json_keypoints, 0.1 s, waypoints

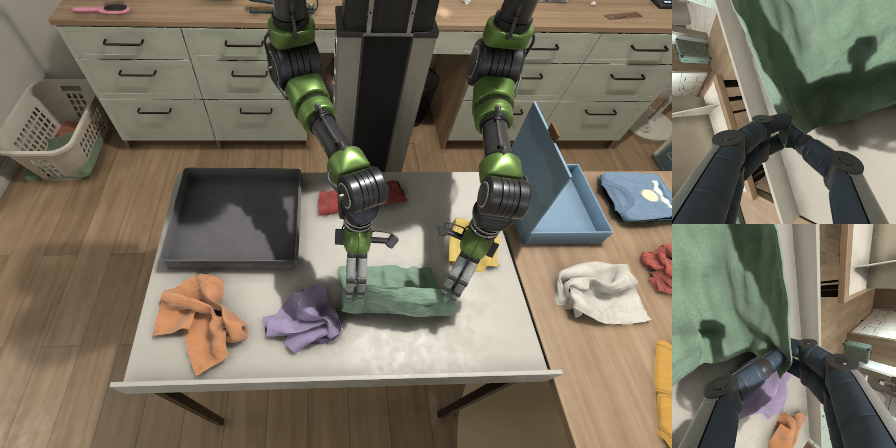R 496 -101 109, 71 -4 -71, 71 -4 71, 0, tips 0 -7 146, 12 4 147, -12 6 149. L 500 109 108, 60 -37 -71, -60 38 -70, 0, tips 0 6 146, 12 -3 148, -12 -4 147. Base. Camera 828 -177 868, -55 5 -83, 4 100 3
{"right": {"points": [411.7, -95.5, 193.9, 489.4, -100.2, 102.0, 503.5, -101.0, 116.1], "thumb": [0.0, -6.6, 146.0], "index": [11.5, 4.2, 146.9], "middle": [-11.5, 5.9, 148.6]}, "left": {"points": [428.1, 154.0, 193.8, 493.6, 113.2, 101.3, 505.6, 105.7, 115.4], "thumb": [0.0, 5.7, 145.7], "index": [11.5, -3.3, 147.5], "middle": [-11.5, -3.8, 147.2]}, "base": [0.0, 0.0, 0.000]}

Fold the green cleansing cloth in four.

{"right": {"points": [391.7, -99.0, 184.8, 466.4, -103.8, 90.4, 481.0, -104.6, 104.1], "thumb": [0.0, 11.0, 136.8], "index": [11.5, -8.6, 140.5], "middle": [-11.5, -11.4, 140.4]}, "left": {"points": [406.8, 150.0, 184.3, 470.1, 110.7, 89.7, 482.4, 102.9, 103.4], "thumb": [0.0, -11.1, 136.9], "index": [11.5, 11.0, 140.3], "middle": [-11.5, 8.9, 140.8]}, "base": [-0.2, -0.1, 0.000]}
